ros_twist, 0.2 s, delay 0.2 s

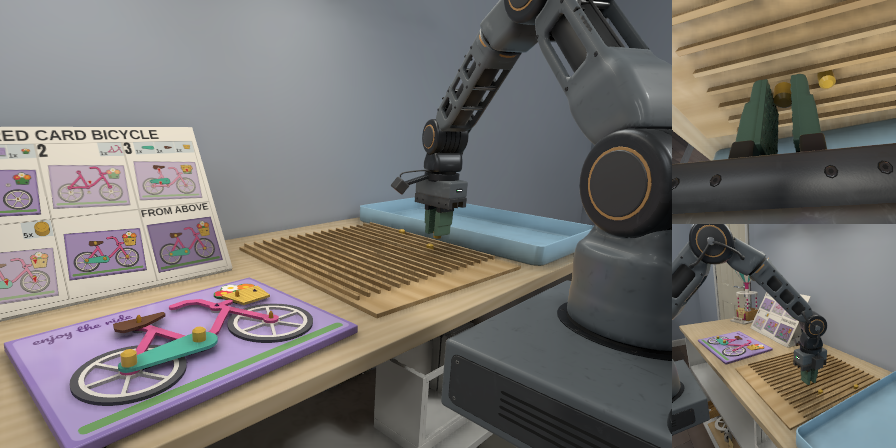R 482 -199 69, 0 1 -100, 99 -12 0, 15. Base. Camera -81 584 291, 73 -65 -23, -66 -75 2

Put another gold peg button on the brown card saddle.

twist: {linear: {x: 0.009, y: 0.173, z: 0.071}, angular: {x: 0.00, y: 0.00, z: 0.04}}
gripper: {position: 0.000}
cmd_vel: {linear: {x: 0.000, y: 0.000}, angular: {z: 0.00}}
